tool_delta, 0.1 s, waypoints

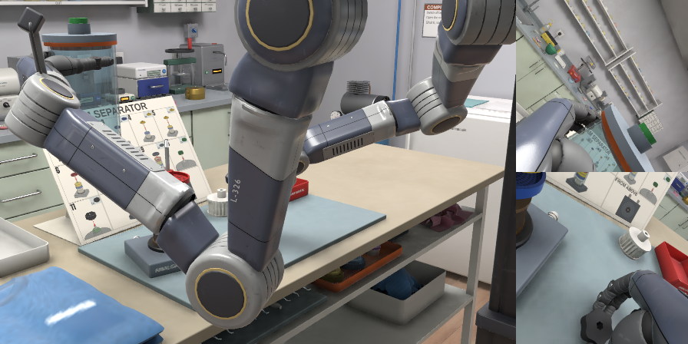R -8 485 1173, 0 100 0, -45 0 89, 37, tips 15 19 125, 24 70 126, 6 70 125, -10 43 56, -22 41 51. L -282 90 930, 38 -12 92, 92 0 -39, 94, tips 15 8 124, 20 -101 125, 3 -102 126, -13 -101 122, -28 -103 103. Base. Camera 515, 0 28 96, 100 0 0

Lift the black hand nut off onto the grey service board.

R500500480500500500508t500495500i500505500m500505500r500500500l501500500 L501501501500499500485t502463502i501520503m501512500r501506501l500499500 B500500500
